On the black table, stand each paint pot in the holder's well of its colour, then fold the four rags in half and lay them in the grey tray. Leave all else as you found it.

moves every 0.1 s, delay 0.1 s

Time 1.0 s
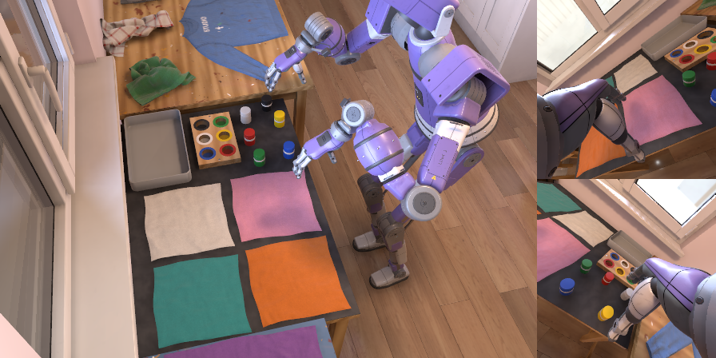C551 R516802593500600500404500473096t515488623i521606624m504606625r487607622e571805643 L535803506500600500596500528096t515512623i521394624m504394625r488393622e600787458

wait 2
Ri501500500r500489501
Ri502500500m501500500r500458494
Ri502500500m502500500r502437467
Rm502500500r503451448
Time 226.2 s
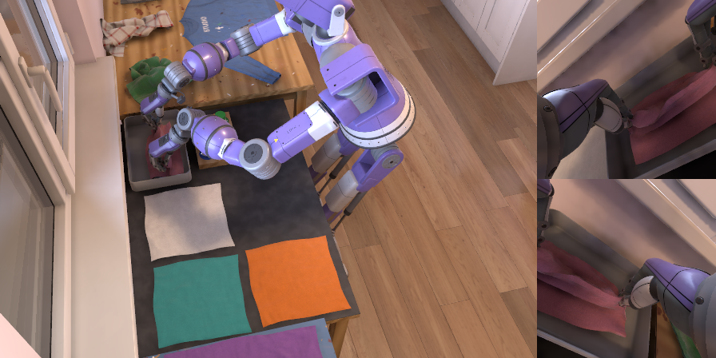C551 R403838585499600500402499479000t516541625i522551626m505551626r487547622e483792641 L414838540495600499598505521000t513458624i522450626m504450626r487453622e495781493

R512491503500500501500 L507491502501501499500
R510493503500500501500 L506493501
R507494501 L504495500500500499500
R504497500500500501500 L502497501
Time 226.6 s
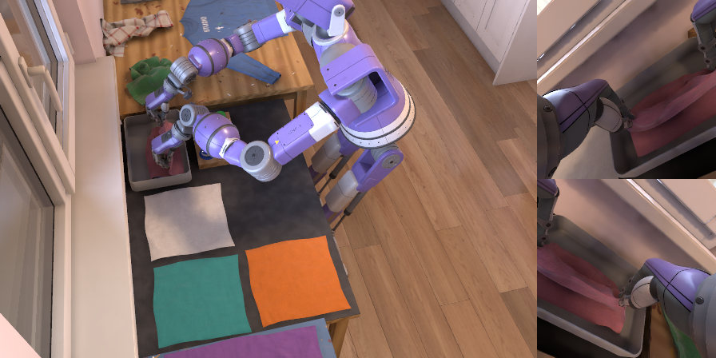C551 R406835585497600500402497478000t516541625i522551626m505551626r487547622e485792644 L417835540496600499598504521000t513458624i522450626m504450626r487453622e495781491

hold
hold
R500500500 L500500500
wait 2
R501499501 L501499500
R503497501 L503498501
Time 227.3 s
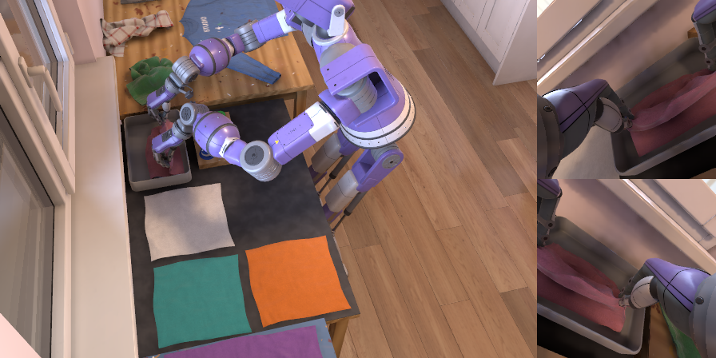C551 R407835586496600500402496479000t516541625i522551626m505551626r487547622e486792645 L417834540496600499598504521000t513458624i522450626m504450626r487453622e495781490

R506495502 L506495501
R509493502499500501500 L509493501500500501500e501497493
R511490503 L512491501
R514488504500500501500 L514488502500500501500
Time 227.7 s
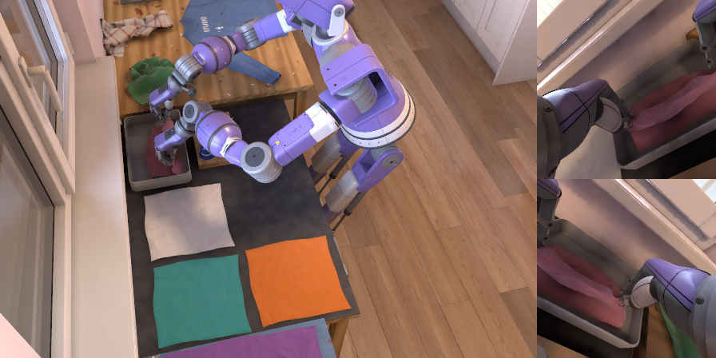C551 R410832586495600499402495479000t516541625i522551626m505551626r487547622e487792647 L419832541495600499598505521000t513458624i522450626m504450626r487453622e496780489

R515487504500500501500 L515486503500500501500
R514486504500500501500 L514486502499500501500
R511483503499500501500 L512484502499500501500
R508481503500500501500 L509481502
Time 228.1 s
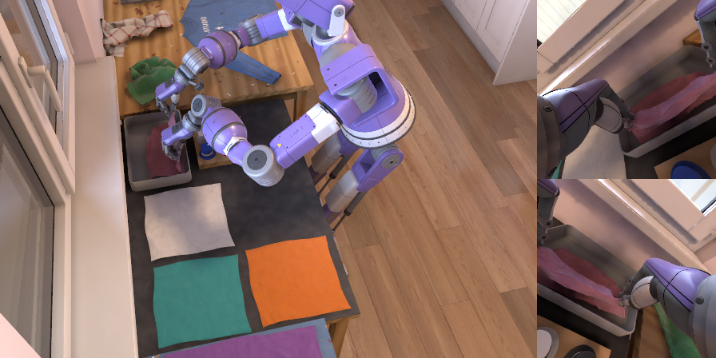C551 R416826588494600499403494479000t516541625i522551626m505551626r487547622e489791652 L425826542494600498598507521000t513458624i522450626m504450626r487453622e497780485

R506480502500500501500e499491508 L506480501500500501500
R504480502500500501500 L504480500500500501500
R502479501499500501500 L502479500500500501500
R501479501500500501500 L502479500499500501500
